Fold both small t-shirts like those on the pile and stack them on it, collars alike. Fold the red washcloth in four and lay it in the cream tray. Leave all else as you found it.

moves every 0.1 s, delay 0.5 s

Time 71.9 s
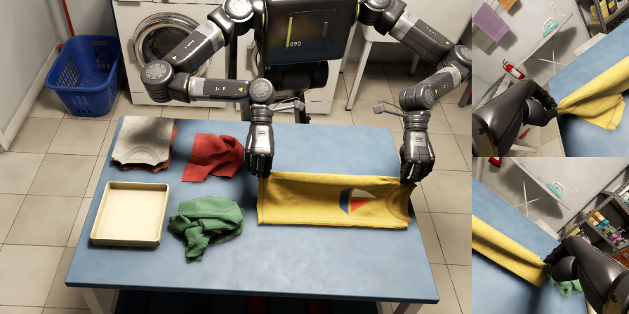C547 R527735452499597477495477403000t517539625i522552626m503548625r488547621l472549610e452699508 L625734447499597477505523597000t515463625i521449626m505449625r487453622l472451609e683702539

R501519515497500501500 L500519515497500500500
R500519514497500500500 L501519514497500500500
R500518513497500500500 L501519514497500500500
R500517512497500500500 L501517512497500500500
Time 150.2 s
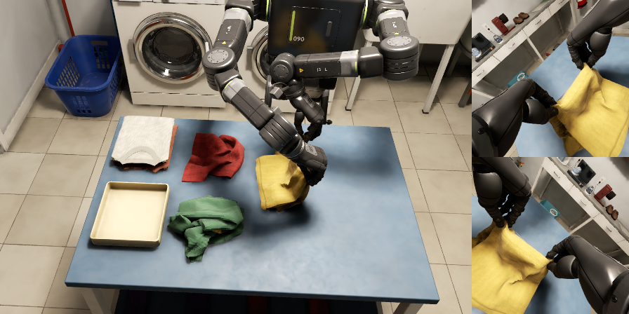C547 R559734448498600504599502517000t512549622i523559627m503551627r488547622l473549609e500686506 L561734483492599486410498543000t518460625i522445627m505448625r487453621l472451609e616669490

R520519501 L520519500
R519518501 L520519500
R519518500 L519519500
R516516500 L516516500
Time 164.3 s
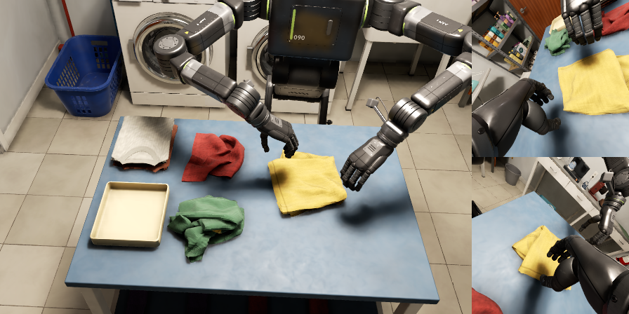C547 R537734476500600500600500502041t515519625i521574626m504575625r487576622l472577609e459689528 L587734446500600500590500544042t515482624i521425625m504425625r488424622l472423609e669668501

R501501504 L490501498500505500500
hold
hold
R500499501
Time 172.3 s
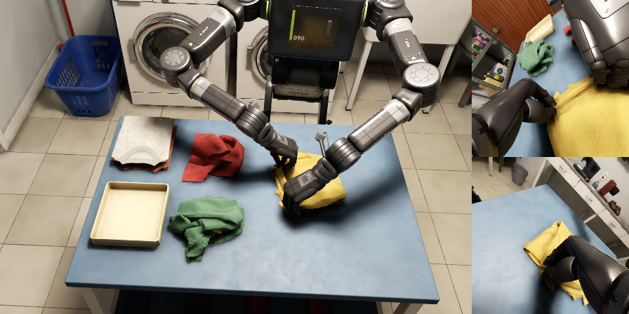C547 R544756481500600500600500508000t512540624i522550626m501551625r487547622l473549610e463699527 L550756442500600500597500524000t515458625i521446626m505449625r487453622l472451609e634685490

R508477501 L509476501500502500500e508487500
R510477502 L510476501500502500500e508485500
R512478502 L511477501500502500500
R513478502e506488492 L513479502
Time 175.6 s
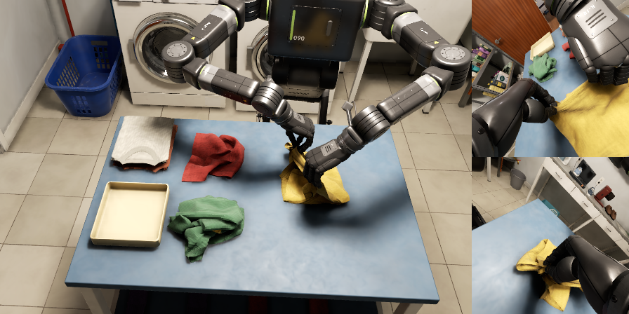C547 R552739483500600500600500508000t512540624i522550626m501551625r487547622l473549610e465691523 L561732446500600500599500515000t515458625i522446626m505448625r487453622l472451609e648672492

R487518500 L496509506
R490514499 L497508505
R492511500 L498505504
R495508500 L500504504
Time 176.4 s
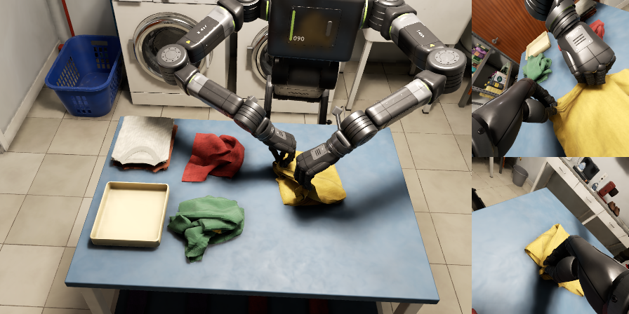C547 R542754483500600500600500508000t512540624i522550626m501551625r487547622l473549610e461698529 L557739450500600500599500515000t515458625i522446626m505448625r487453622l472451609e646674491

hold
hold
Rt509542474i496474486m504487493
R500499501t507528485i498486493m503495496r500507500l499505500
Rt504502497i499507499m502510499r500516501l498514501
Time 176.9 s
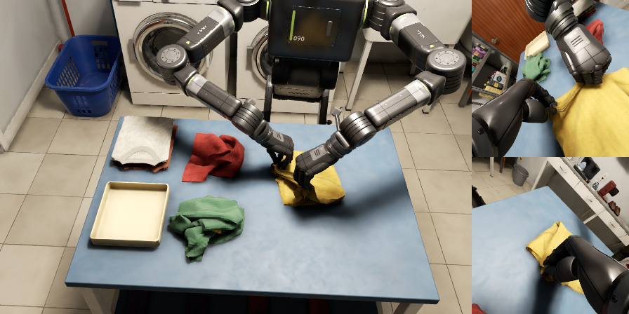C547 R541755483500600500600500508000t512540624i522550626m501551625r487547622l473549610e461698529 L557740450500600500599500515000t515458625i522446626m505448625r487453622l472451609e646675491

Rt503483501i500519500m501516500r499522500l500522500
Rt504479502i500520500m502518500r501519500
Rt502480502i500517500m501514501r501510499l501508499
Rt500493500i500506499m501506500l500505499
Rt500499500i500501500m500501500
Ri500499500m500499500
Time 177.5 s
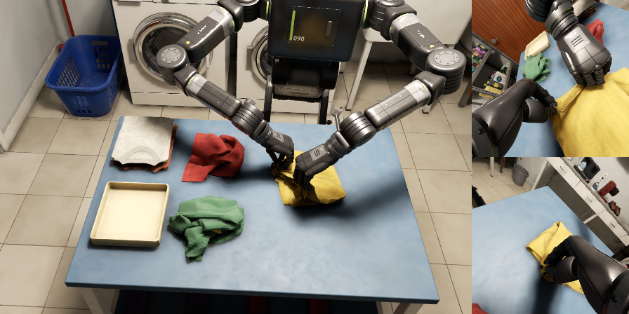C547 R541755483500600500600500508005t514539622i521558625m503560624r487562623l471563610e461698529 L557740450500600500599500515000t515458625i522446626m505448625r487453622l472451609e646675491

hold
hold
hold
hold
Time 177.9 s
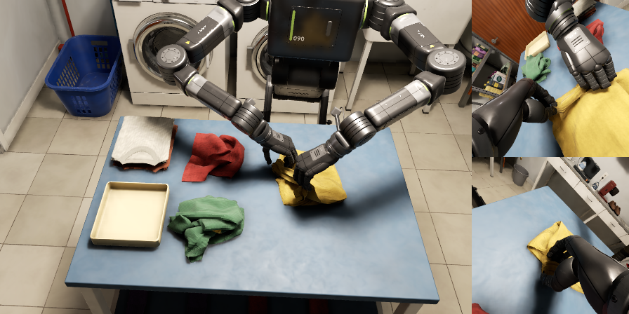C547 R541755483500600500600500508035t515522624i521572625m504572625r488572622l472574609e461698529 L557740450500600500599500515000t515458625i522446626m505448625r487453622l472451609e646675491

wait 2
R501496501 L502495500500501500500
R501493501 L503491500
R500489502 L506486498500501500500
R499487502 L508483498500501500500
R498484502 L511478497500502500500
R498481501e496488500 L514475497500502500500
R496479501 L517475496500502500500
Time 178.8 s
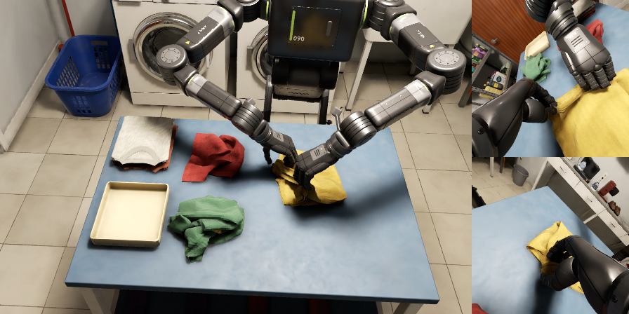C547 R541754483500600500600500508035t515522624i521572625m504571625r488572622l472574609e461698529 L558738450500600500599500515000t515458625i522446626m505448625r487453622l472451609e647674491

R494477501500501500500 L519477496500502500500e512490505
R491478500500502500500 L521478496500502500500e511491504
R489477498500503500500 L523479497500502500500e513492505
R487479497500504500500 L524481497500502500500e513495505
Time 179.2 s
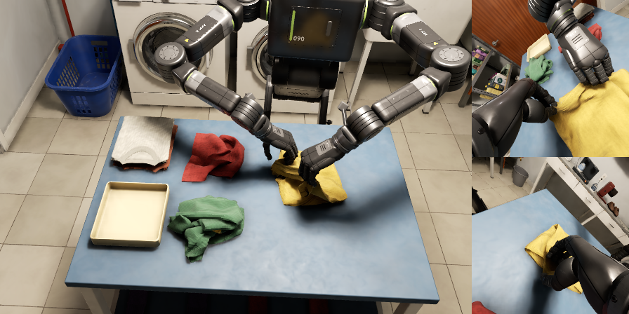C547 R540747483500600500600500508035t515522624i521572625m504571625r488572622l472574609e459695529 L562730448500600500599500512000t515458625i522446626m505448625r487453622l472451609e649672492

R485480497500504500500 L525483497e514495506
R486485496500504500500 L526487498500501500500
R488489495500504500500 L528490498
R490493493500504500500 L529496498
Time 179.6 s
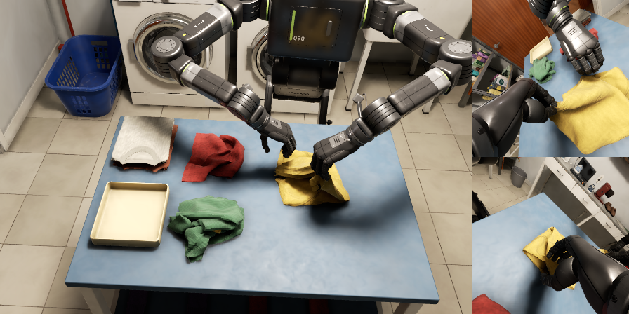C547 R537740483500600500600500506035t515522624i521572625m504571625r488572622l472574609e457691531 L569723447500600500599500510000t515458625i522446626m505448625r487453622l472451609e654668494

R492496492500503501500 L530501498
R493499490500503501500 L529505498
R494499489500503500500 L529507498500499500500e515502508
R495499487500503500500 L528509499e515502509
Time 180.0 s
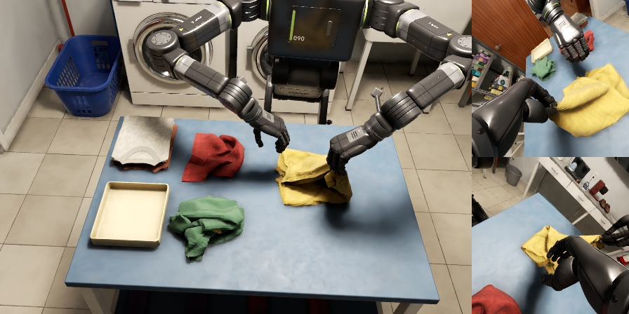C547 R532734481501600500600499500035t515522624i521572625m504571625r488572622l472574609e454688533 L579718446500600500600500508000t515458625i522446626m505448625r487453622l472451609e661667497

R495499487500503500500 L527510499500498500500e514505508
R496499487 L527512499
R497500487 L527514499500498499500
R499499487499501500500 L526513499
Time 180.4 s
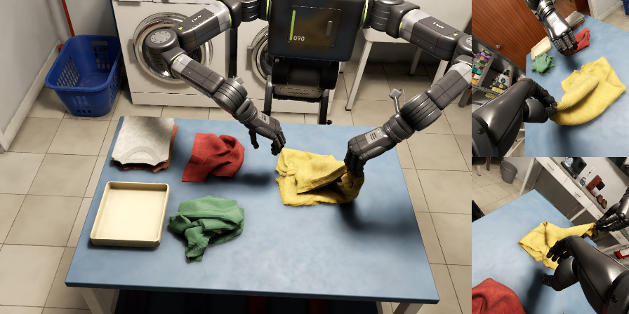C547 R529734477500600500600500496035t515522624i521572625m504571625r488572622l472574609e454687533 L591719444500600500600500509000t515458625i522446626m505448625r487453622l472451609e667669500

R499499487 L525514500500499500500
R499500488 L524515500500499500500
R500500489 L523517500
R501501490 L522519500500499500500
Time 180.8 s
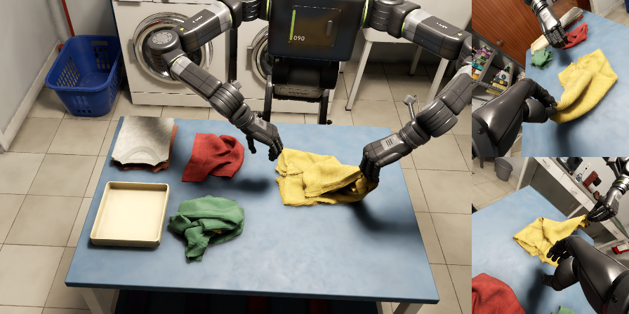C547 R527734472500600500600500493035t515522624i521572625m504571625r488572622l472574609e456688531 L601724443500600500599500511000t515458625i522446626m505448625r487453622l472451609e673672504

R501502490 L520521501500499500500e507507506
R500502490 L519522501
R501502491 L517521501500499499500
R501502492 L515519501
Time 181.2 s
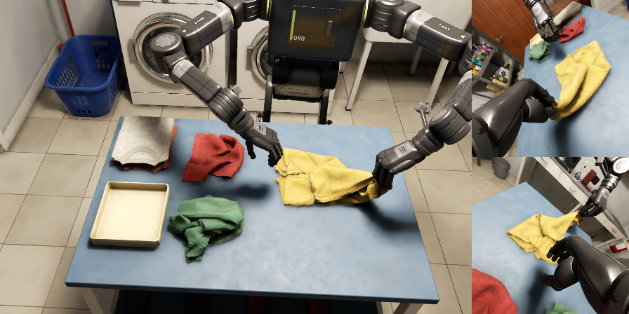C547 R527734466500600500600500492035t515522624i521572625m504571625r488572622l472574609e458688528 L611730443500600500599500513000t515458625i522446626m505448625r487453622l472451609e678675507

R501502493 L512516501500499500500
R501501495 L509512501
L506509502
R500500500 L503504501
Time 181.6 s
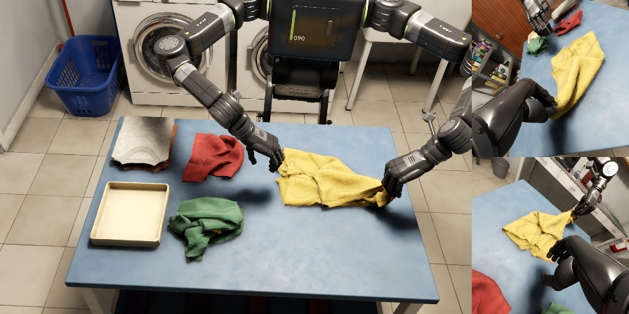C547 R527735462500600500600500492035t515522624i521572625m504571625r488572622l472574609e461689526 L619740443500600500599500514000t515458625i522446626m505449625r487453622l472451609e680678509

hold
hold
hold
hold
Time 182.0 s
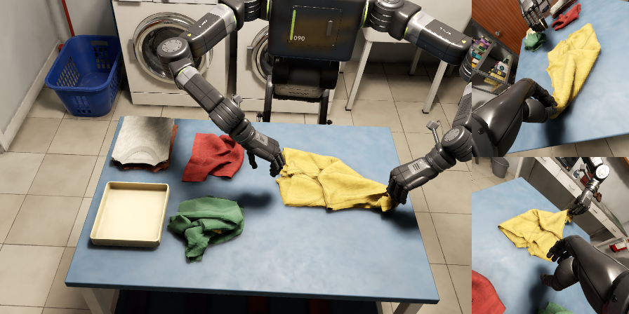C547 R528736460500600500600500492035t515522624i521572625m504571625r488572622l472574609e463689524 L623745443500600500599500515000t515458625i522446626m505449625r487453622l472451609e681681510

hold
L498499502
hold
hold
L500498501
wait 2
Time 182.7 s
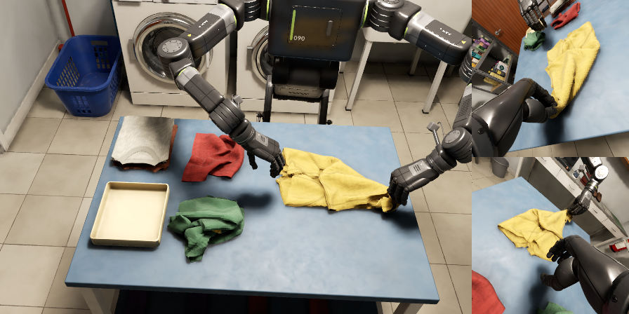C547 R528736460500600500600500492035t515522624i521572625m504571625r488572622l472574609e463689524 L622745443500600500599500515000t515458625i522446626m505449625r487453622l472451609e681681510

R503501500500499500500t500505500i500496500m500495500r500495500l500495500
R506504500500498500500
R511508500500496500500i500496500
R514510501500495500500t500503500i500499500m500499500
R519513501500494500500t501512497i500494499m500497499e514505490
R521516500500493500500t500502500i500499500m500499500e517506489
R523518500500492500500t500508498i500496499m500497499e520507488
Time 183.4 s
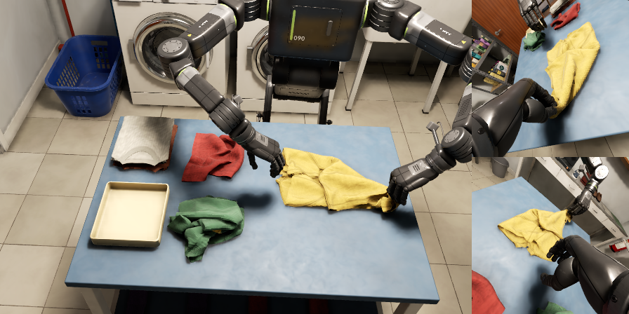C547 R529737459500600500600500493028t515525624i521569625m504568625r488568622l472570609e464690523 L622745443500600500599500515000t515458625i522446626m505449625r487453622l472451609e681681510

R523517500500492500500t499494502i500502501m500501501
R521515500499493500500t499495501
R517513500499495500500
R512510501500496500500m500501500
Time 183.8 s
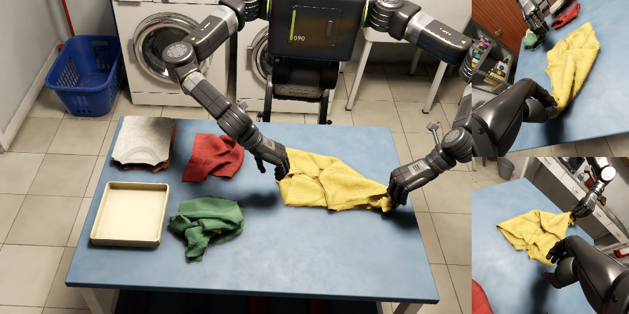C547 R534741459500600500600500500017t516533623i521565625m504565625r488567622l472569609e469692520 L622745443500600500599500515000t515458625i522446626m505449625r487453622l472451609e681682510

R509507501500497500500
hold
hold
hold
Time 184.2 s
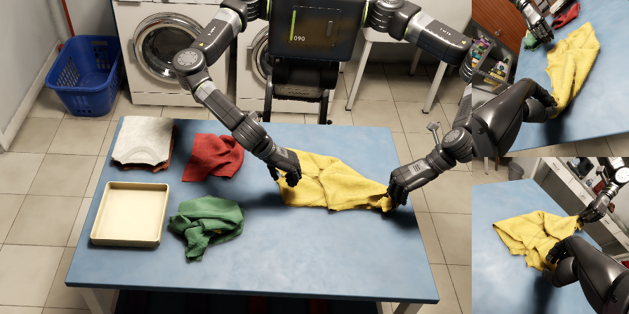C547 R544748458500600500599500510023t515528624i521566626m504566626r488567622l472569609e477695516 L623745443500600500599500515000t515458625i522446626m505449625r487453622l472451609e681681510

hold
hold
hold
hold
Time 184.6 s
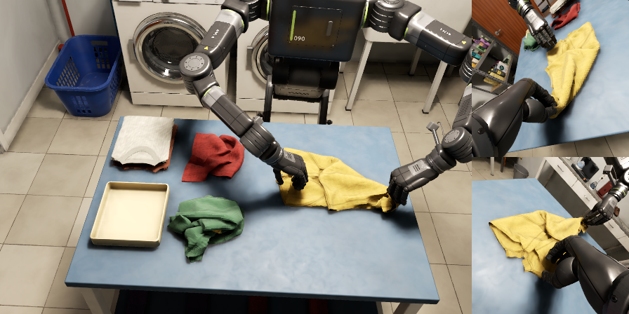C547 R546751458500600500599500513024t515528624i521566626m504566625r488567622l472569609e479696515 L622745443500600500599500515000t515458625i522446626m505449625r487453622l472451609e681681510

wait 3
R499500501
R498502502
R498505502
R498508502
R499510502
R499512503
R498511503
R498509503
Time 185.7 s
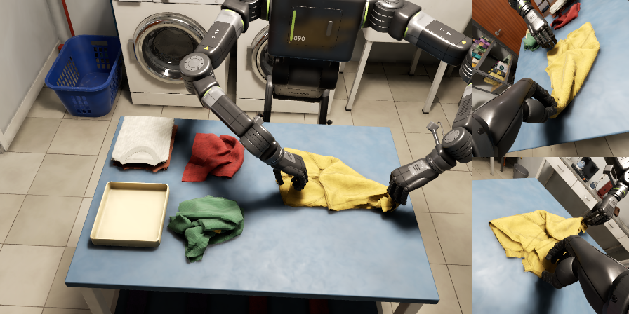C547 R546752459500600500599500513024t515528624i521566626m504566625r488567622l472569609e479696515 L623745443500600500599500515000t515458625i522446626m505449625r487453622l472451609e681681510

R498506502
R499505502
hold
hold
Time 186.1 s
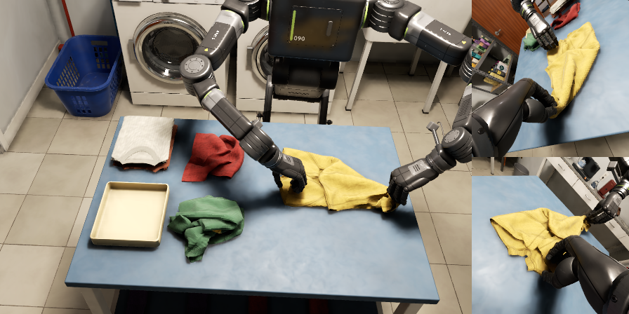C547 R546756459500600500599500513024t515528624i521566626m504566625r488567622l472569609e479699516 L622745443500600500599500515000t515458625i522446626m505449625r487453622l472451609e681682510

hold
hold
Rt500505500i500495500m500496500r500495500l500495500
R501502502
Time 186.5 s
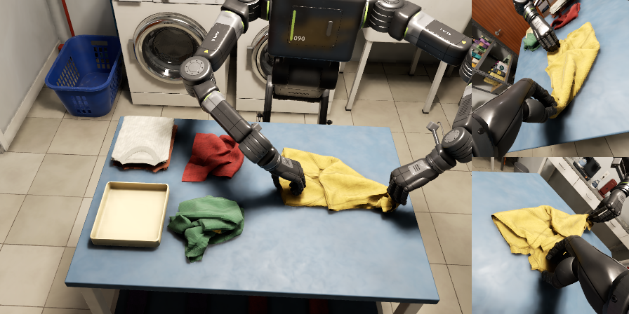C547 R546758459500600499599500513023t515528624i521566625m504566625r488567622l472569609e479700516 L623745443500600500599500515000t515458625i522446626m505449625r487453622l472451609e681681510

R502502502t500505500i500494500m500496500r500495500l500495500
R502502502t500504500i500494500m500496500r500495500l500495500
R501502502t500504500i500494500m500496501r500495500l500495500
R501502502t500504500i500494500m500496501r500495500l501495500
R501502502t500504500i500493499m500496500r500495500l501495500
R501502502t500505500i500493499m500495500r500495500l500495500
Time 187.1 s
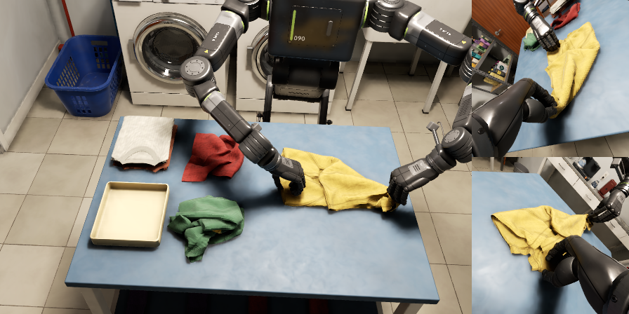C547 R546758460500600500599500513014t515532624i521561626m504562625r488562622l472564609e480700516 L623745443500600500599500515000t515458625i522446626m505449625r487453622l472451609e681682510

Rt500505500i500494499m500495500r500495500l500495500
Rt500505500i500495499m500496500r500495500l500495500
Rt500506500i500495499m500495500r500495500l500495500
Rt500507499m500495500r500496500l500496500
